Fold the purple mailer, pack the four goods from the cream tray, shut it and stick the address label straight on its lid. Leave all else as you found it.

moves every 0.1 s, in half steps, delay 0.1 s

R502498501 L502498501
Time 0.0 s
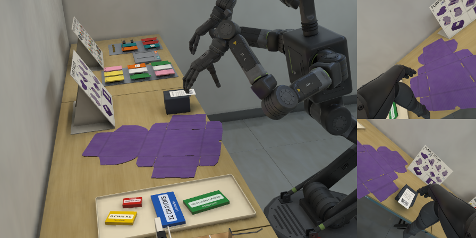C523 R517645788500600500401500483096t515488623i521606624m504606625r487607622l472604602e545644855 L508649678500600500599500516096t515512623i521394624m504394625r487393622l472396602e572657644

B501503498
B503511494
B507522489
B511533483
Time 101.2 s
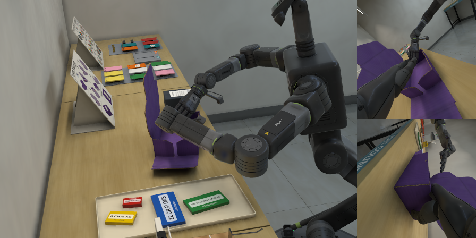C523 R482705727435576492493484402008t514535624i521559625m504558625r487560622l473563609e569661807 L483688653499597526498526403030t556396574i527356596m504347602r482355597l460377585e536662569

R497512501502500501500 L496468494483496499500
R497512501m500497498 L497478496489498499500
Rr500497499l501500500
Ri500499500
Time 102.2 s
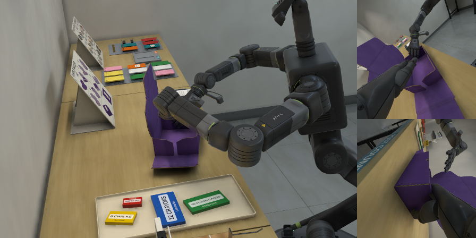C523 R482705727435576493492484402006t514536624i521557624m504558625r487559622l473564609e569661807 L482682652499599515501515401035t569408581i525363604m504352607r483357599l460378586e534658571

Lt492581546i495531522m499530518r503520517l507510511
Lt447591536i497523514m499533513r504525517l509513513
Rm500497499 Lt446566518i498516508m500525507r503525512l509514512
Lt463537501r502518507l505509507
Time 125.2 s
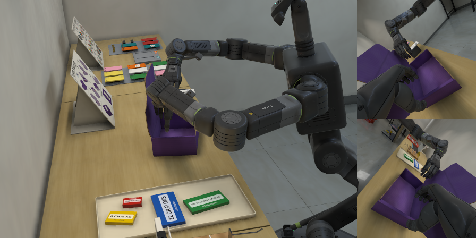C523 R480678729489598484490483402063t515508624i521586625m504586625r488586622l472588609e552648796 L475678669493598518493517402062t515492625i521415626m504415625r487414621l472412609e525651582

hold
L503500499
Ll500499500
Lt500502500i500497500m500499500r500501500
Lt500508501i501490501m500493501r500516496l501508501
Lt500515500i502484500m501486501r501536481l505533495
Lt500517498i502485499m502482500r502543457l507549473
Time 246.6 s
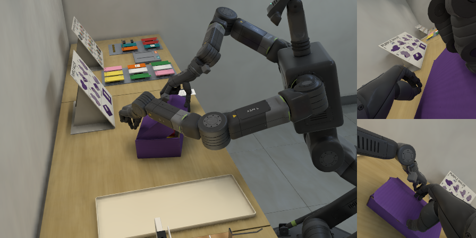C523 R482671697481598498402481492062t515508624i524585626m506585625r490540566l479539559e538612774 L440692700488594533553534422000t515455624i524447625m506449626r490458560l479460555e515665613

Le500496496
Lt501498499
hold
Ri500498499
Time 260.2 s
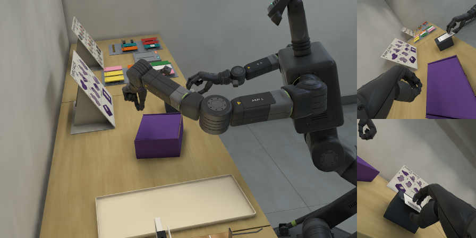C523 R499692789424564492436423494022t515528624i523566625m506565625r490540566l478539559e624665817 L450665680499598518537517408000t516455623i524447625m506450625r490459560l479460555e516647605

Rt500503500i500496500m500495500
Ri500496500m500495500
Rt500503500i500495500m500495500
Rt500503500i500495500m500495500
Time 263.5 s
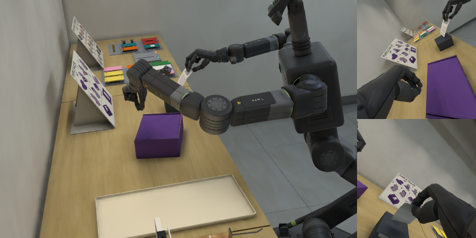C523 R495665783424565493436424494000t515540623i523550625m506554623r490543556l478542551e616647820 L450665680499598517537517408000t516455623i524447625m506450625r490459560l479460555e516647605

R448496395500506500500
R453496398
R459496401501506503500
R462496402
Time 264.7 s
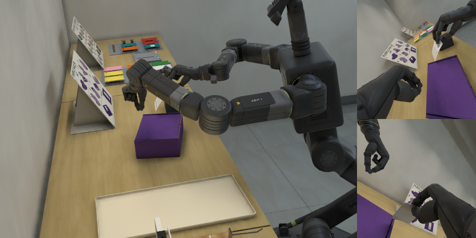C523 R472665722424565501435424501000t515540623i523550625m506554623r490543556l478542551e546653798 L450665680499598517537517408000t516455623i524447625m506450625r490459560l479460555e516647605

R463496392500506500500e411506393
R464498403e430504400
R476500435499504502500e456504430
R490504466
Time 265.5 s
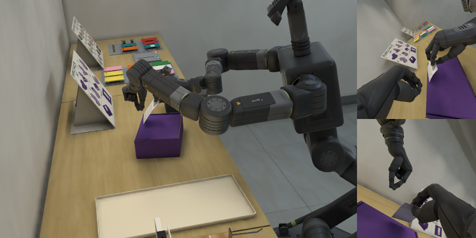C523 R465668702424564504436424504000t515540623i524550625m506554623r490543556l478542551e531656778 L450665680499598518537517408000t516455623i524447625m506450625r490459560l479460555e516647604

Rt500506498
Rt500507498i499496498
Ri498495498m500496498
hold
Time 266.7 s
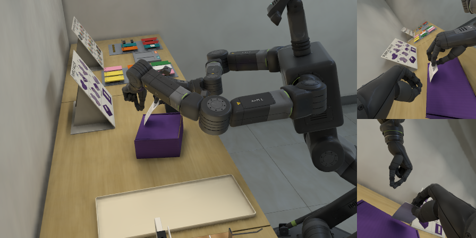C523 R465668702423564502436424509000t515540623i523551625m506553624r490543556l478542551e531658777 L450665680499598518537517408000t516455623i524447625m506450625r490459560l479460555e516647605

R501498498481508502500
R501498498488506501500
hold
hold
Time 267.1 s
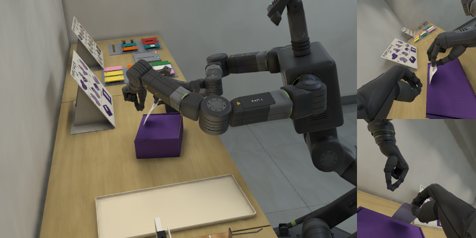C523 R465668702423564500437424518000t515540623i523551625m506553624r490543556l478542551e530660776 L450665680499598518537517408000t516455623i524447625m506450625r490459560l479460555e516647605

R503508499e500500500 L508506506
R504520500e500506500 L515516511
R513530500e502514501 L517522515
R524534500e505522503 L516522517
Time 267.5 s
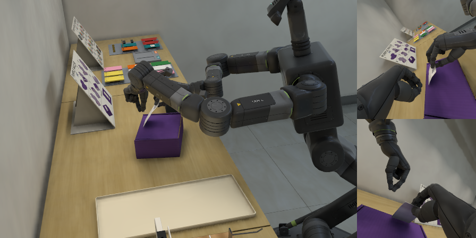C523 R466672702423564500437425518000t515540623i523551625m506553624r490543556l478542551e530661776 L452668681499598518537517408000t516455623i524447625m506450625r490459560l479460555e516649604

R531534499e506522501 L516520517
R531536499e504522500 L516520517
R528536498 L517522515
R522532500 L515522516
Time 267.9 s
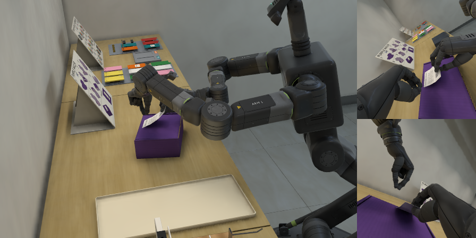C523 R472680701423564500437424518000t515540623i523551625m506553624r490543556l478542551e531666776 L455673685499598518537517408000t516455623i524447625m506450625r490459560l479460555e516652603

R519528498 L515520516
R515526501 L517520515
R513524500 L517520515
R512522499 L515520514e501506498
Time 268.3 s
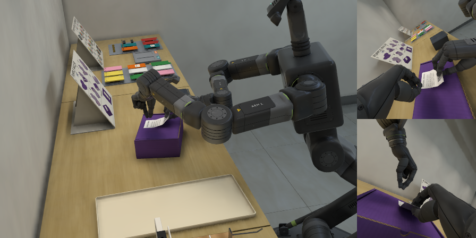C523 R474685701423564500437424518000t515540623i523551625m506553624r490543556l478542551e532670776 L458677687499598518537517408000t516455623i524447625m506450625r490459560l479460555e517655602

R507512499 L509512509
hold
hold
hold
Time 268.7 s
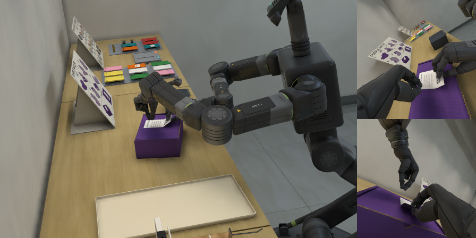C523 R475687701423564500437424518000t515540623i523551625m506553623r490543556l478542551e532671776 L458679689499598518537517408000t516455623i524447625m506450625r490459560l479460555e517655602

hold
R502498501 L504498502
hold
hold
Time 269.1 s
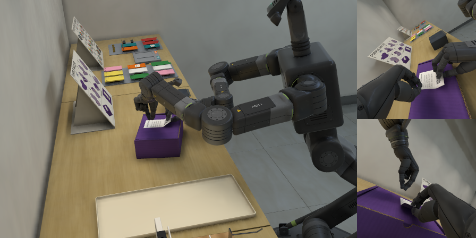C523 R475687701423564500437424518000t515540623i523551625m506553623r490543556l478542551e533671776 L459679689499598518537517409000t516455623i524447625m506450625r490459560l479460555e517655602

hold
L518506533
L532516562
L538522569500502500500
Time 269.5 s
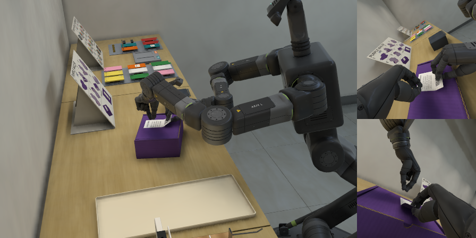C523 R475687701423564500437424518000t515540623i523551625m506553623r490543556l478542551e533671776 L462681696499598518536517408000t516456623i524447625m506450625r490459560l479460555e516655604

Rt501507498i500496499m500496498 L531522550
L525524527
L519524511
L513524502
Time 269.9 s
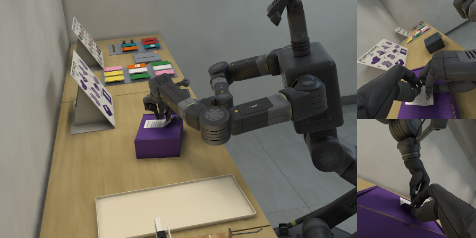C523 R475687701423564500437424518000t515540624i524550625m506553623r490543556l478542551e533671776 L467686701499598518536517408000t516456623i524447625m506450625r490459560l479460555e516658607

L512524499
L508528497
Rt501508497m499495498 L506526496
L505522498m500501500
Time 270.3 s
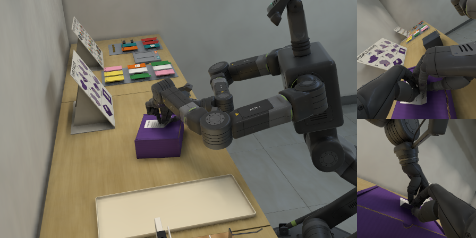C523 R475687701423564500437424518000t515539624i524550625m506552623r490543556l478542551e533671776 L467689701498598519536518409000t516456623i524447625m506450624r490459560l479460555e516661605

hold
L504522497
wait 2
Rt500505498i499498499m500498499
Rt500501500i500501500m500499500 Lm500500501
Rt500499500m500501500
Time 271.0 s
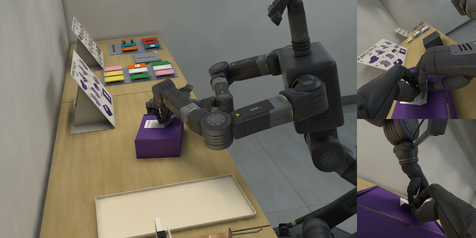C523 R475687701423564500437424518000t515539624i524550625m506552623r490543556l478542551e533671776 L467689702498598519536519409000t516456623i524447625m506451624r490459560l479460555e516661605

Rt500498500i500502500m500502500
Rt500498500i500503500m500503500
Rt500498500i500504500m500504500
Rt500494500i500510500m500506501r500499502l500499503
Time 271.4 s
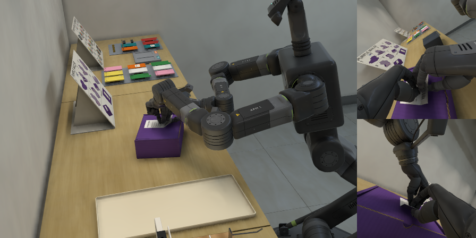C523 R475687701423564500437424518003t515536624i524552625m506555624r490543556l478542551e533671776 L467689702498598519536519409000t516456623i524447625m506451624r490459560l479460555e516661605

Rt500493499i500511500m500506501r500498506 Lt501498499
Rt501493500i501512501r500499505l501498506 Lt501496498i499503499m500502500r500499499l500500499
Ri501512502m501505502l501499504 Lt502484493i498509496m499507497
R505494498t501494501i501512503m501505502r500500502l500500503 Lt504472485i496515493m498513493l500499499
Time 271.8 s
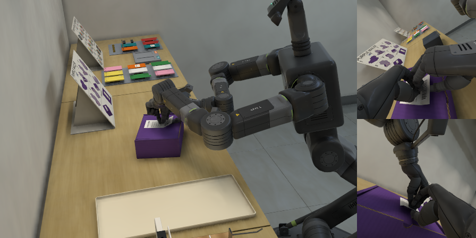C523 R475687701423564500437424518011t515532623i523557623m506559624r490541561l478540555e533671776 L467689702498598519536518408000t516455622i524447625m506451624r490458560l479460554e516661606

R508494497i501512503m501506502r500500502l500500502 Lt505469482i496517491m499515491r500500498l500499498
R512492497r500500502 Lt505471484i495517492r500499497
R520492496t500495501i501509502m500501500r500500502e498494499 Ll500499498
R528492498i501509502m500499500r500500502l501500501e499496497
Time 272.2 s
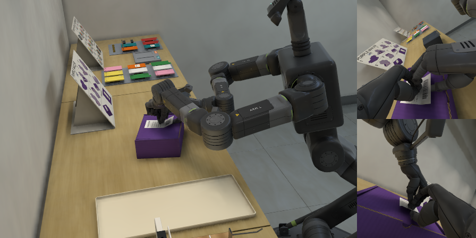C523 R476687701423564500437424518019t516529624i523563625m507564626r490541564l478540558e533671776 L467689701498598519536518408000t516450621i523446625m506452623r490458557l478459552e516661605

R533494496t499496501i501507502m500498500l501500501e499500497 L505518498t504473483i495516492
R529498496t498499500i501503501r500499501e501504498 L502516496498500499500t502484490i495510496m499506498r500499498l500499498
R519498498i500496500r500499501 Lt501494495i499505498m499499501
Rt499503500i500493499 Lt502502500i503501501m499493505r500499498
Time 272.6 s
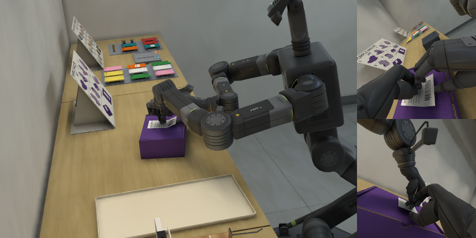C523 R481686701423564500437424518024t515526625i524569627m507562626r490540565l479539559e533671776 L468690701498598519536518408000t515444619i524451624m505460619r490456555l478457550e517661605

Rt500505500i500493499 Lt500510503i502496502m499490505r499499498l500499498
Ri500496499 Lt500511504i501495503m500490505r500500501l501501501
Li502495503r500501503l501502503
Lt499510503m499490505r500502504l501502504
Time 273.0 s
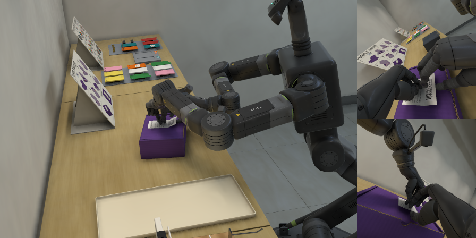C523 R481686701423564500437424518017t515531625i524562626m507562626r490540566l479539559e533671776 L467690701498598519536518409000t515447619i524451625m505459619r490457556l478458550e517661605

Lr500502504l501501504
R500500500 Lt498509502i502495501m499490506
Li503494501
R502500501 Lt498509502m498489506r500500501
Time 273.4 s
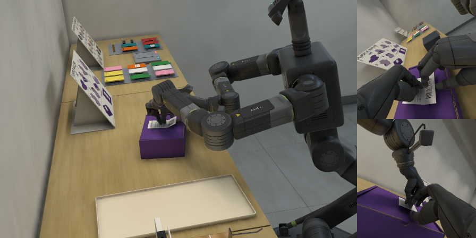C523 R481686701423564500437424518016t515531625i524562625m507562626r490540566l479539559e533671775 L467690701498598519536518409000t515448618i525452625m505460618r490459559l479459554e517661605

Lm498489507
Lt497509502i503493502
Li504492502
R508498502 Lm497488508
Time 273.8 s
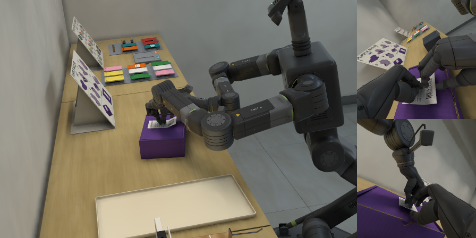C523 R481687701423564500437424518016t515531625i524562625m507562626r490540566l479539559e533671775 L467690701498598519536518409000t515449617i525452625m505461617r490458560l479459554e517661605

R513496500 Lt496508502
R520494501 L507516503t496508502l500501501
R524490500 Lm496487508
R530486501
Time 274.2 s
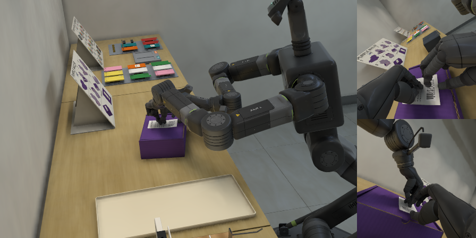C523 R484686701423564500437424518016t515531625i524562625m507562626r490540566l479539559e533671775 L467690701498598519536518409000t515450617i525453625m505462617r490459560l479460555e517661605

R531482499e495494496
R522486500
hold
Lm495486509
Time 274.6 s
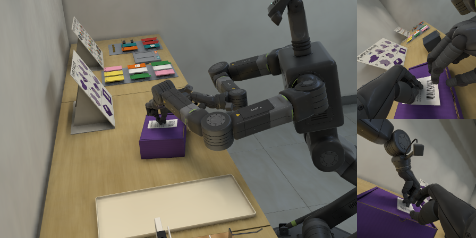C523 R488683700423564500437424518016t515531625i524562625m507562626r490540566l479539559e532671775 L467690701498598519536518409000t515450617i525453625m505462617r490459560l478460555e517661605

hold
Lt495508502
R498490513 L505510503
R493474534 L506498501498500499500
R486458553 L506486501498498499500
R484452561e528462562 L504474500m494486509e497478496
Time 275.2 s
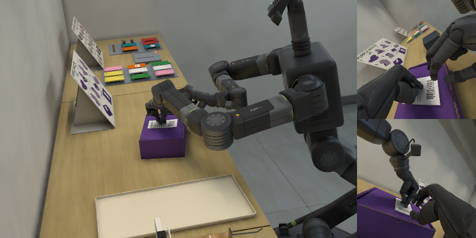C523 R487679706423564500437424518016t515531625i524562625m507562626r490540566l479539559e535668781 L468689701499598518537517409000t515450617i526451625m505462618r490459560l478460555e517661605

R490454562502494496500e539454572 L517470497t495508502e501478489
R497460567507486490500e561448591 L545480495500498500500
R501462572510478485500e582444601 L557490496
R503462572510476483500e595442598 L547496498
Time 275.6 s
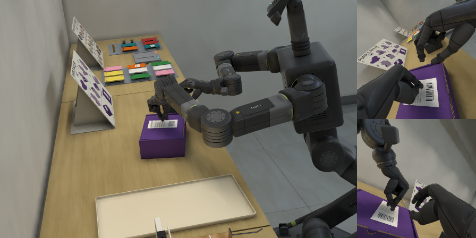C523 R485672717426567497433427512016t515531625i524562625m507562626r490540566l479539559e545658797 L473685700498598518538517409000t515449617i526451625m505461619r490459560l478460555e517657601

R504462571511474481500e604444589 L528504498
R504462571511474481500e610450577 L514510498
R504462571511474481500e610458566 L505520498
R504462571509474482500e602462546 L503526499
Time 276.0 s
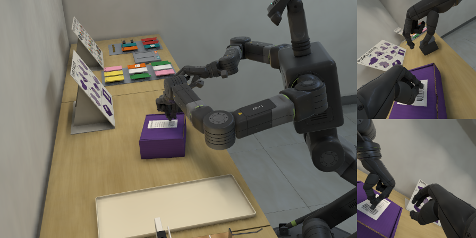C523 R486665733438578491423437491016t515531625i524562625m507562626r490540566l479539559e566648813 L478687700498598518538517409000t512455618i527449626m501449626r490459560l478460555e518658599

R502470556507480486500e576476532 L501514498t500496500i500499500m499503498
R502482528 L496482498t501511503i500498500m501499500r500501506l501501505
R502494505501496498500 L474470499t502509503i500499500m502499500
L437472501t502508503i500497501m502499500
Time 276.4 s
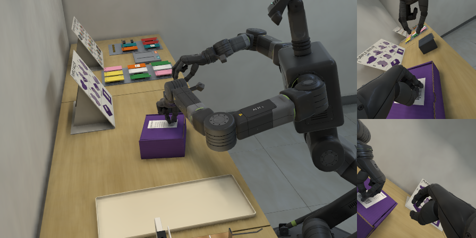C523 R486661741444582488420443482016t515531625i524562625m507562626r490540566l479539559e576645817 L476686700498598518538517409000t512463621i525451625m502448626r490460565l479461559e518658600

L417488502t502503502i500497501m502501500
L416494504t501501502m502501500
L437500501t501500501i500499500
L467508500t501499501i499500500
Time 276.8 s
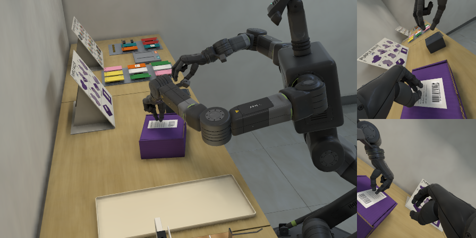C523 R486661741444582487420443482016t515531625i524562625m507562626r490540566l479539559e576645817 L461685701499598518538517409002t513466623i525449626m504449626r490460566l479461560e515657610

L488518497t501498501i499500500
L497528496t501497500m501501499
R502498496 L499526497t501497500
L501514498t501496500i500500499m501501499
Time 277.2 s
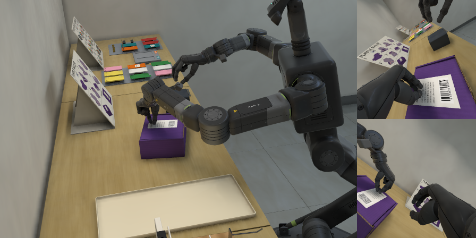C523 R487661741444582487420442482016t515531625i524562625m507562626r490540566l479539559e576645817 L458688701499598518538518409000t515463623i524449626m505449626r490460566l479461560e515660611

L502514501t500498501
Lt500498501
Lt500497500
Rt500498500i500502500m500502500 L502512501t500501500i501493501m500495500
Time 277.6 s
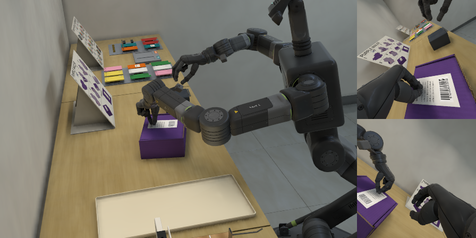C523 R487661740444582487420442482016t515531625i524562625m507562626r490540566l479539559e576645817 L458688701498598518538518409000t515461624i523452625m506450625r490460566l479461560e515660611

Rt500493500i500508500m500508500 L504496502t500507500i501488500m500489500
Rt500487500i500513500m500513500 L504478502t500515500i500485500m500485500e498482499
Rt500484500i500516500m500516500 L506462501t500523499i501481499m500483500
L509452495t500520500i500481500m500482501
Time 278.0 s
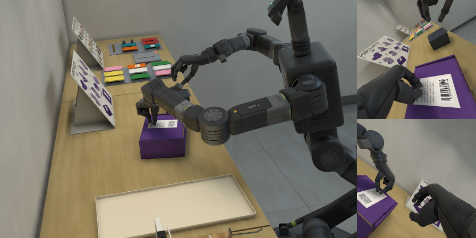C523 R486661741444582487420443482040t515519625i524575626m507574626r490540566l479539559e576645817 L458685701499598518538517409023t515474624i524437625m506435625r490460566l479461560e515657611

L510456489t500514500i500483500m500485500
L509460480t500506501
L511464468t500502500
L513464455
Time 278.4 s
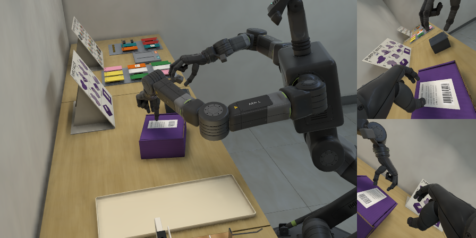C523 R486661741444582487420442482052t515513625i524580625m507580626r490540566l479539559e576644817 L460678698498598518538517409052t515487624i524420625m506420625r490460566l479461560e515654608

L517466442
L519468432
L522470422
L523472415e527490435
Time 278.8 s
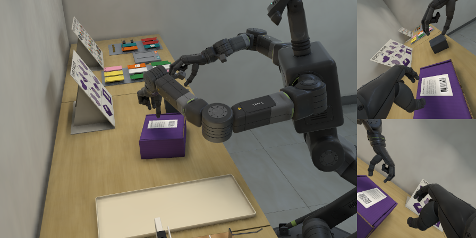C523 R486661740444582487420442482052t515513625i524580625m507580626r490540566l479539559e576645817 L463672687498598518538518409052t515487624i524420625m506420625r490460566l479461560e519652597

L523476414
L522482422
L517486442
L511492463
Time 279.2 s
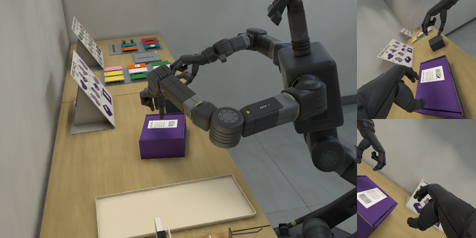C523 R486661740444582487420443482052t515513625i524580625m507580626r490540566l479539559e576645817 L467668670498598518538518409052t515487624i524420625m506420625r490460566l479461560e524652585

L507496481
L503498493
hold
hold
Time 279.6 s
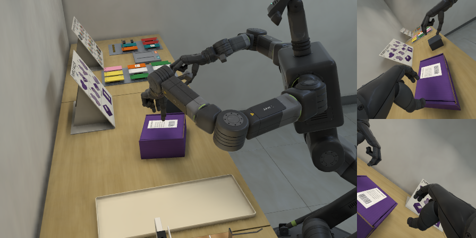C523 R486661740444582487420443482052t515513625i524580625m507580626r490540566l479539559e576645817 L468667668499598518538517409052t515487624i524420625m506420625r490460566l479461560e525652584

hold
hold
R504498497
hold
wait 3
